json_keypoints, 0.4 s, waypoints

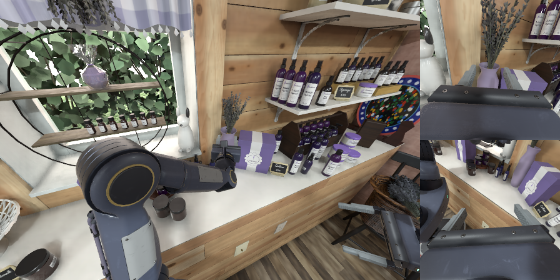R 404 -239 220, 18 88 -43, 96 -7 25, 110. L 587 178 306, 97 24 8, 24 -97 0, 63. Camera 67 46 647, 77 32 -55, 38 -92 0
{"right": {"points": [382.4, -345.3, 271.2, 341.4, -234.4, 203.0, 466.7, -243.9, 236.1]}, "left": {"points": [471.1, 149.2, 296.4, 597.1, 137.7, 306.1, 577.4, 217.8, 305.9]}}

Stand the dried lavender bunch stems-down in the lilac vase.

{"done": true}
